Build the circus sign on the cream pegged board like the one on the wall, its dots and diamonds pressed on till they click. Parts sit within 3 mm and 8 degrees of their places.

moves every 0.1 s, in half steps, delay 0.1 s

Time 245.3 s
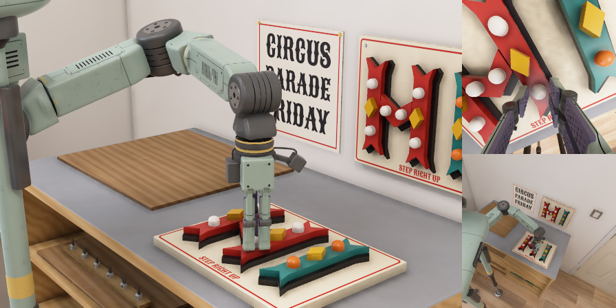C518 R509626531500600500512500401025e466558610

hold
hold
hold
hold
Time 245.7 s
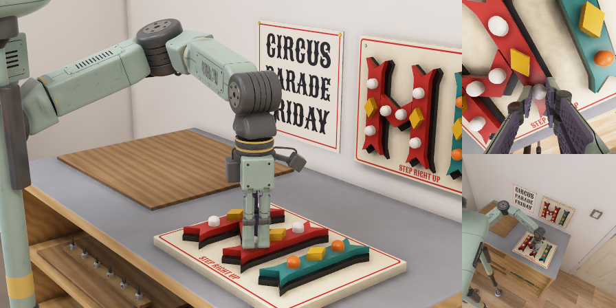C518 R509626531500600500512500401019e466558610

hold
hold
R500498500
R500496500
hold
hold
R500496500500500500511
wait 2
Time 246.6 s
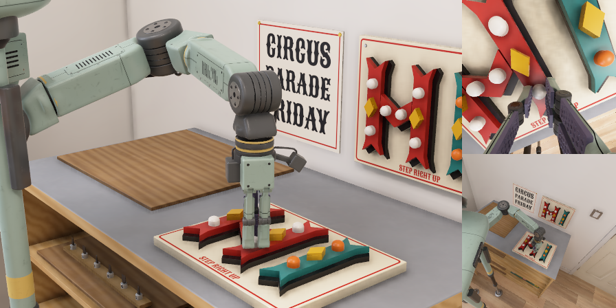C518 R509625531500600500512500401023e466558610

hold
hold
hold
R500490500
R500472500e498498500
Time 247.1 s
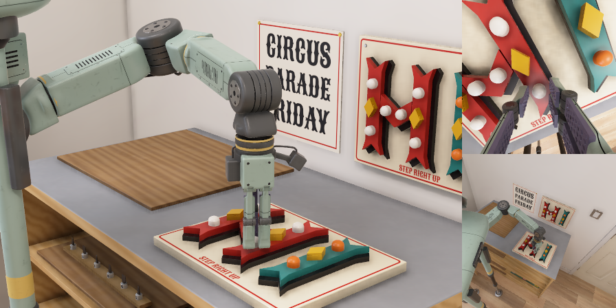C518 R509625531500600500512500401030e466558610

R509464487e508514492
R522472470e520520471
R536486452500500500500e526516448
R543494442
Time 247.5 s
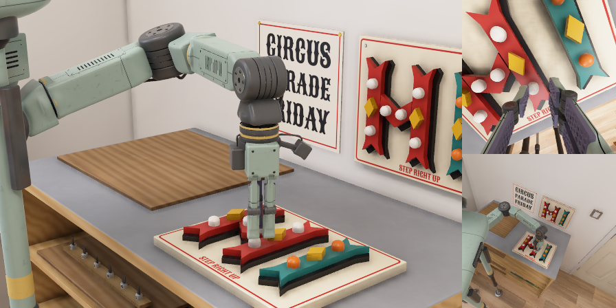C518 R513619526500600500512500401030e469560605

R547498439
R545500440
R539508447
R528522462
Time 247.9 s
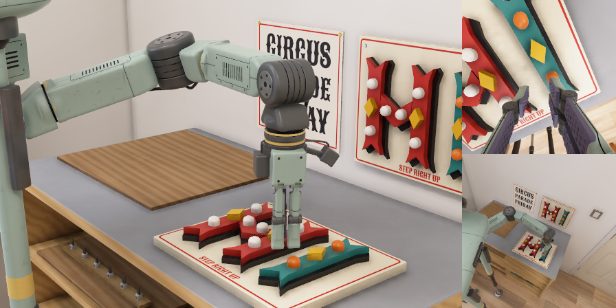C518 R521619515499600500512500401030e473562593

R516532482
R507534494
R501526498
hold
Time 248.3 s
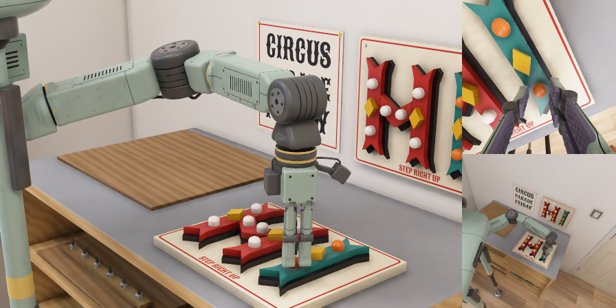C518 R524625511500600500512500401030e476566587

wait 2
R500500500
hold
R500500500500500500480
hold
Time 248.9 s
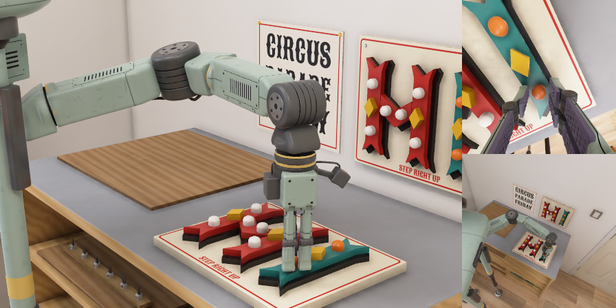C518 R524626511500600500512500401030e476566587

hold
hold
hold
hold
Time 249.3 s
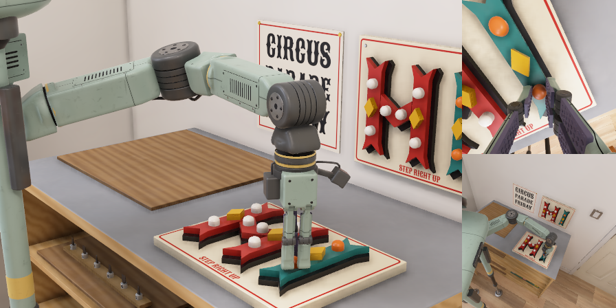C518 R524626511500600500512500401019e476566587

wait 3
R500496500
hold
hold
R500496500500500500514
hold
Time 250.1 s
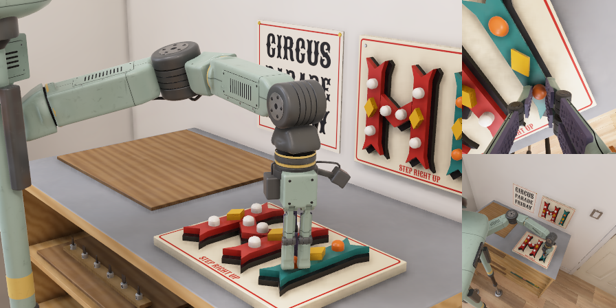C518 R524625511500600500512500401020e476566587

hold
R500500500
hold
hold
R500490500
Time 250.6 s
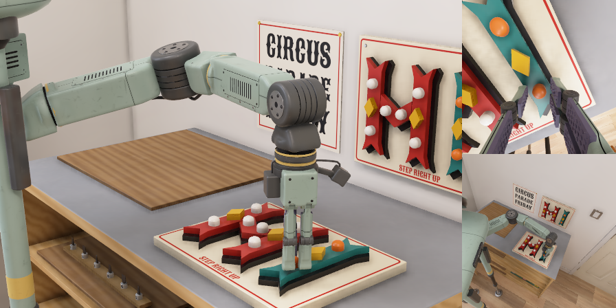C518 R524625511500600500512500401033e476566587

R502470500
R515462511500502500500
R538470528500506500500
R549494540500506500500
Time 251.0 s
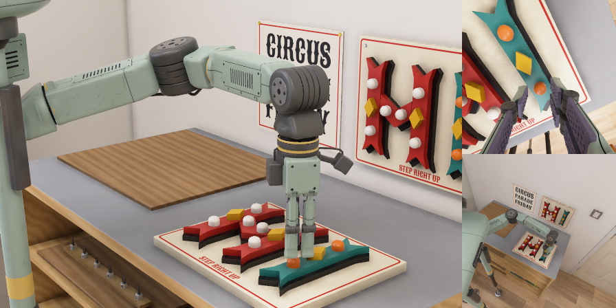C518 R527619513500600500510500401033e475563587

R545516534500506500500
R530530523
R515534509
R502528501
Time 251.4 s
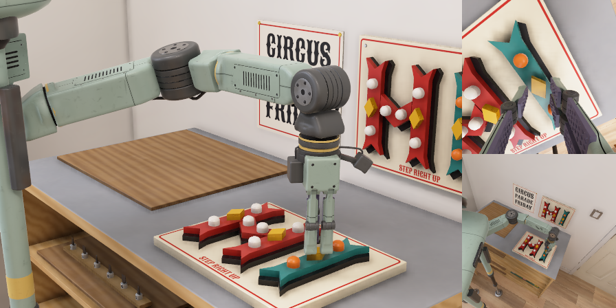C518 R534624518499600500508500400033e476567587

R500516500
hold
R500500500
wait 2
R500500500500500500480
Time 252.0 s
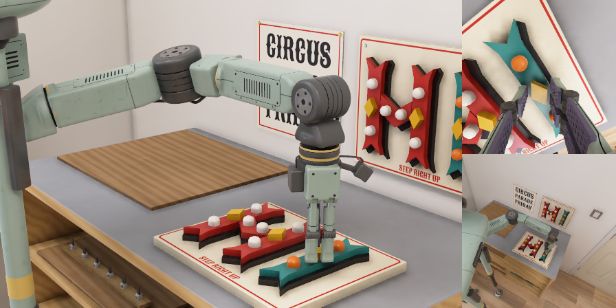C518 R534626518500600500508500400033e476567587

hold
hold
hold
hold
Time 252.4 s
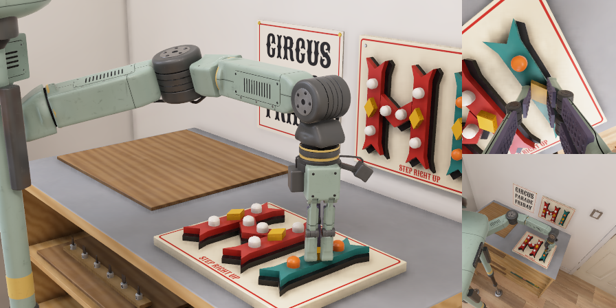C518 R534626518500600500508500400023e476567587

hold
hold
R500498500
R500496500
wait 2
R500494500500500498510
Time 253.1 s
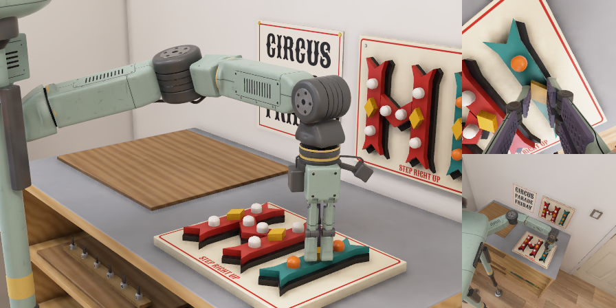C518 R534626518500600500508500400022e476567587

R500494500500500500507
R500496500500500500500
hold
R500492502
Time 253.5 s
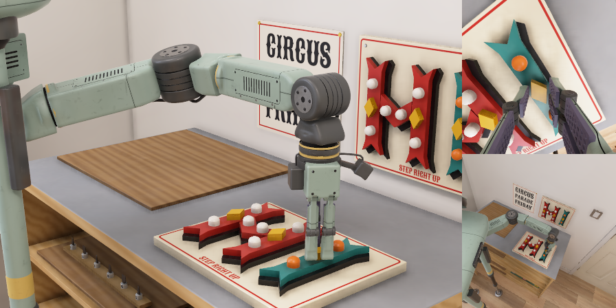C518 R534625518500600500508500400029e476567588

R500470502500498500500
R515462511500490500500
R537472526500476500500
R548494538500470500500
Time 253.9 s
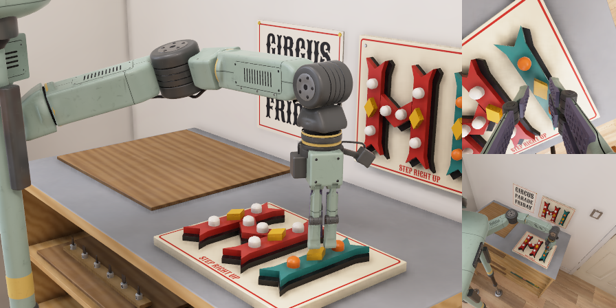C518 R537619521500600500515500401029e475565586

R546514536500472500500
R530528523500480500500
R515536509
R502530501
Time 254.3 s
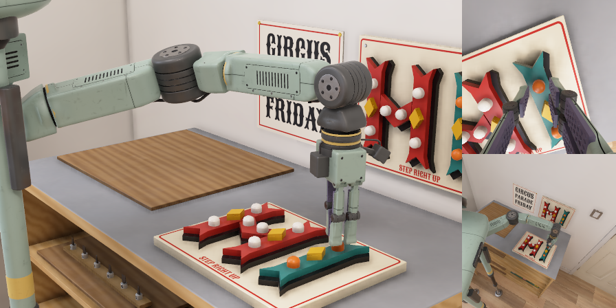C518 R544623526500600500529500404029e476567586

R500516500
hold
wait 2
R500500500500500500481
hold
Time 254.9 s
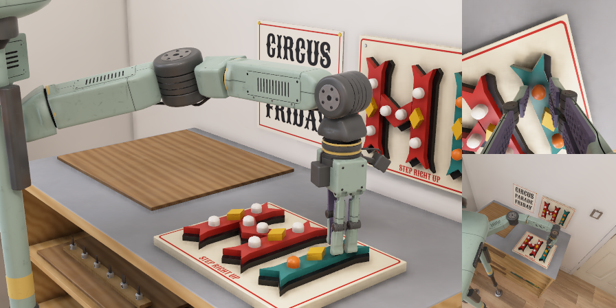C518 R544626526500600500529500404029e476569586

hold
hold
hold
hold
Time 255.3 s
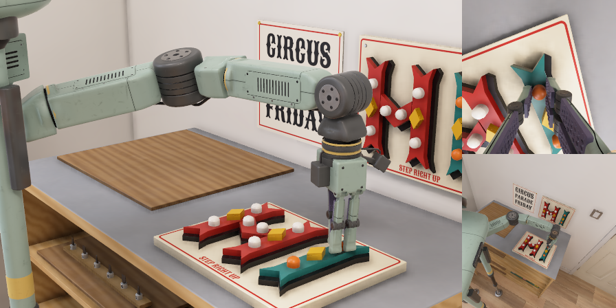C518 R544626526500600500529500404019e476569586

hold
hold
R500498500
R500496500
R500494500
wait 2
R500494500500500500510
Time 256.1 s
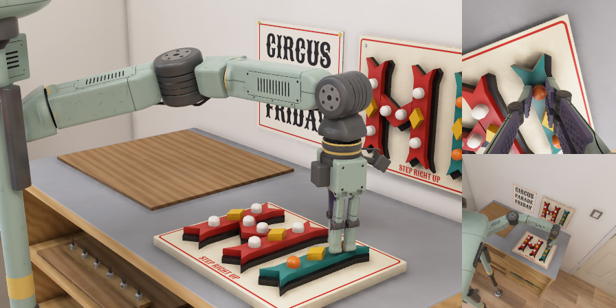C518 R544626526500600500529500404019e476569586

R500494500500500500506
hold
R500502500
R500496500
R500482500
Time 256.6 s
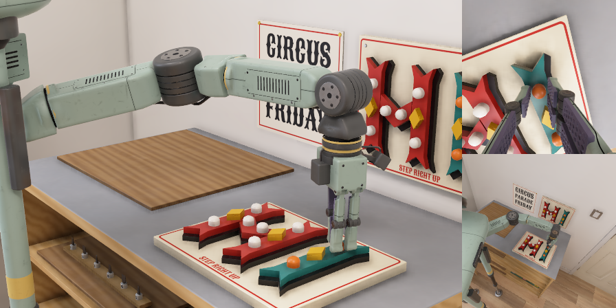C518 R544625526500600500529500404025e476568586

R500470500
R500468500
R500476498
hold
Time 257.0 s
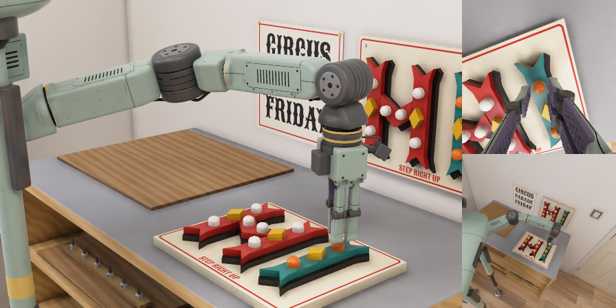C518 R544619526500600500529500404025e476565585

R500498500
hold
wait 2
R498482500500500500540
R494460501500500500540
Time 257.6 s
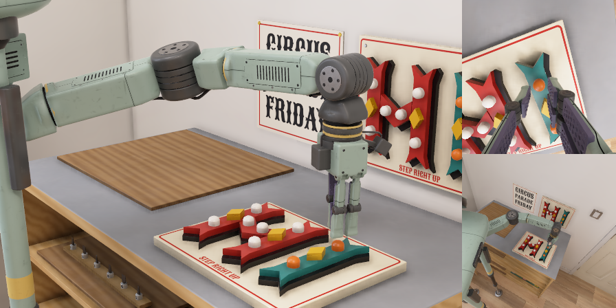C518 R544619526500600500529500404025e476565585

R475434506500500500540
R452426516500500500540
R430426523500500500540
R416436527500500500540
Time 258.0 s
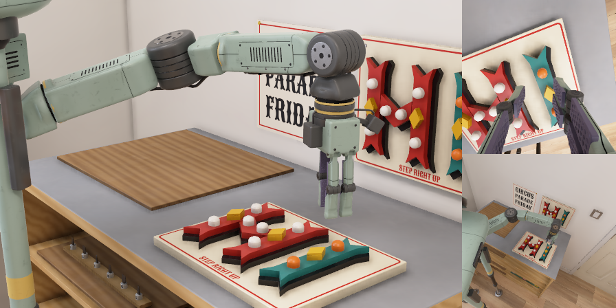C518 R537606528500600500529500404050e472557592

R410442528500500502536
R414448527500500502500
R430458523
R450470516
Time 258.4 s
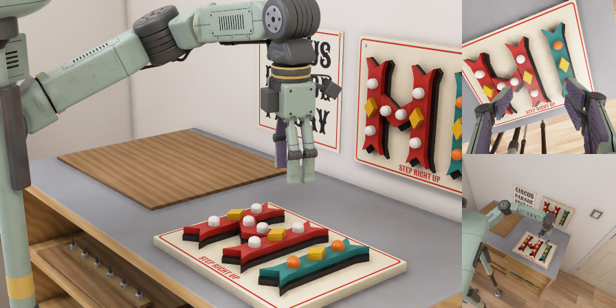C518 R522595533501600500529500404081e466550602

R475486508
R492496502
hold
hold
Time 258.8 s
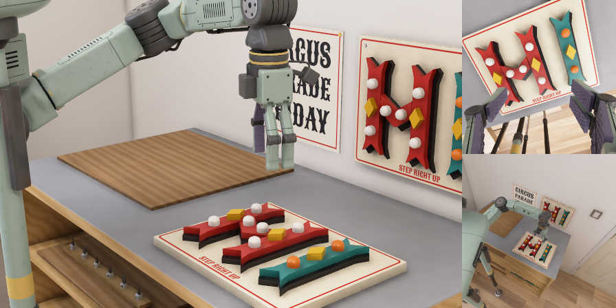C518 R515591535500600500529500404090e463547607

hold
hold
hold
hold
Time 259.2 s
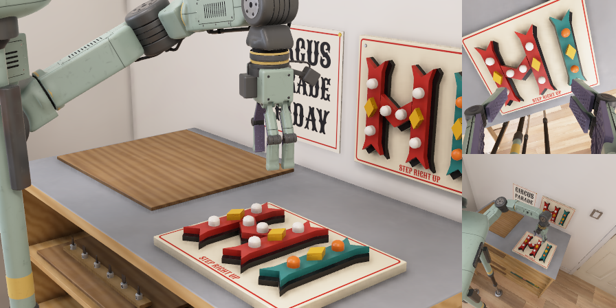C518 R515591535500600500529500404090e463547606

hold
hold
hold
hold
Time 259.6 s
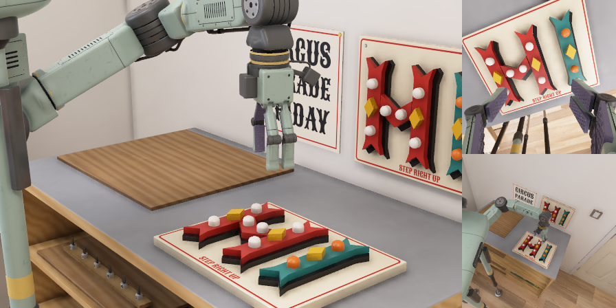C518 R515591535500600500529500404090e463547606

done
